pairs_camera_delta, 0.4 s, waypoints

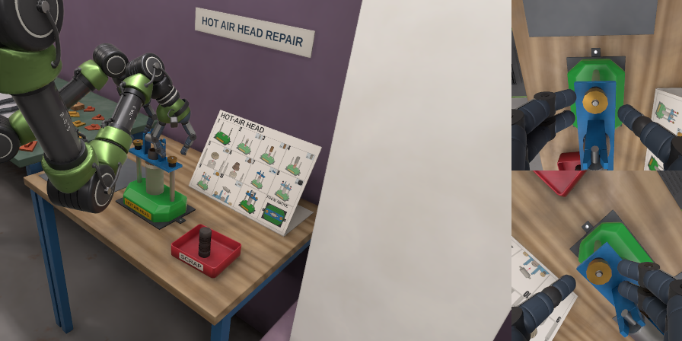R -235 -58 1094, -11 88 46, -95 5 -31, 40, tips 0 -29 145, 12 28 147, -12 28 147. L -359 -114 1171, -10 88 46, 68 -27 68, 40, tips 0 29 145, 12 -28 147, -12 -28 147. Base. Camera 706, 10 -88 -46

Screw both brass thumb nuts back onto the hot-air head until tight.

R: position x=+32 y=-7 z=-87 rotation rx=+1.4 ry=-11.5 rz=-5.9 grip=+1 thumb thumb_x=+0 thumb_y=+0 thumb_z=+0 index index_x=+0 index_y=+0 index_z=+0 middle middle_x=+0 middle_y=+0 middle_z=+0 | L: position x=-73 y=-55 z=-22 rotation rx=+1.6 ry=-11.5 rz=-5.8 grip=-1 thumb thumb_x=+0 thumb_y=+0 thumb_z=+0 index index_x=+0 index_y=+0 index_z=+0 middle middle_x=+0 middle_y=+0 middle_z=+0 | base forward=+0 left=+0 turn_left=+0.0
